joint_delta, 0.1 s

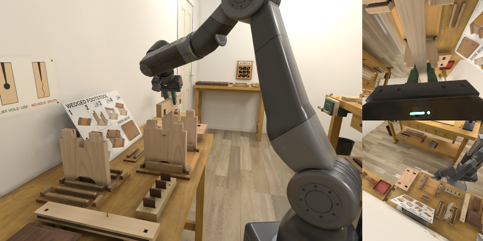R joints 45 34 73 -34 62 -103, 362 -536 270, -18 -52 -84, 95 -33 0, 20. Torso joints 426. Base. Camera 387 377 441, -7 -96 -27, -100 7 1

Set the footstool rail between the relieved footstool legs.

R504504546484458529480
